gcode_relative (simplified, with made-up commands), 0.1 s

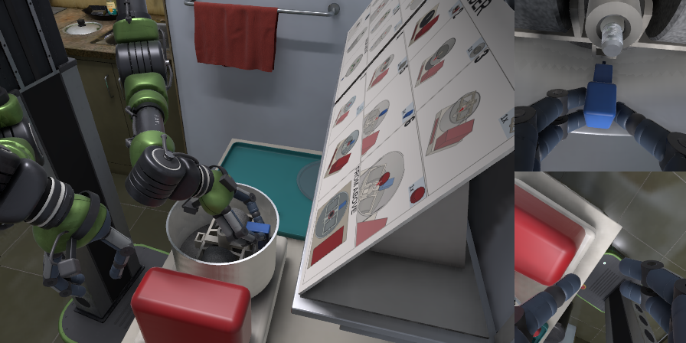R 386 -367 1082, 0 0 -100, -71 -71 0, 35, tips 0 -27 145, 12 25 146, -12 25 146. L 551 -131 1007, 66 10 -75, -14 99 1, 17, tips 0 17 144, 12 -18 146, -12 -18 146. Base. Camera 729 -591 1556, -28 72 -63, 93 36 0

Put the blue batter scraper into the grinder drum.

T2 G91 G1 X0.3 Y0.3 Z-4.6 A-0.9 B0.2 C-0.2 S2.9
